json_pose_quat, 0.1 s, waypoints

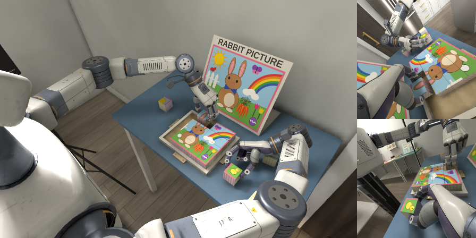R 494 -200 900, -85 1 -53, 0 100 0, 40, tips 14 19 124, 24 73 125, 7 74 125, -10 43 55, -22 42 51. L 611 29 921, 0 0 -100, 1 100 0, 40, tips 15 -19 124, 24 -74 125, 7 -74 125, -10 -43 56, -22 -41 51. Base. Camera 127 -376 1588, 44 52 -73, 69 -72 -10
{"right": {"position": [0.494, -0.200, 0.900], "rotation": [0.486, -0.001, -0.874, -0.002], "gripper": 0.040, "thumb": [0.014, 0.019, 0.124], "index": [0.024, 0.073, 0.125], "middle": [0.007, 0.074, 0.125], "ring": [-0.010, 0.043, 0.055], "little": [-0.022, 0.042, 0.051]}, "left": {"position": [0.611, 0.029, 0.921], "rotation": [0.000, 0.005, 1.000, -0.001], "gripper": 0.040, "thumb": [0.015, -0.019, 0.124], "index": [0.024, -0.074, 0.125], "middle": [0.007, -0.074, 0.125], "ring": [-0.010, -0.043, 0.056], "little": [-0.022, -0.041, 0.051]}, "base": [0.000, 0.000, 0.000]}

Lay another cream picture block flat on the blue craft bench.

{"right": {"position": [0.496, -0.201, 0.895], "gripper": 0.025, "thumb": [0.017, 0.038, 0.120], "index": [0.023, 0.063, 0.123], "middle": [0.006, 0.064, 0.123], "ring": [-0.010, 0.044, 0.055]}, "left": {"position": [0.603, 0.027, 0.920], "gripper": 0.025, "thumb": [0.016, -0.039, 0.120], "index": [0.023, -0.064, 0.123], "middle": [0.006, -0.064, 0.122], "little": [-0.021, -0.040, 0.051]}, "base": [0.000, -0.001, 0.000]}
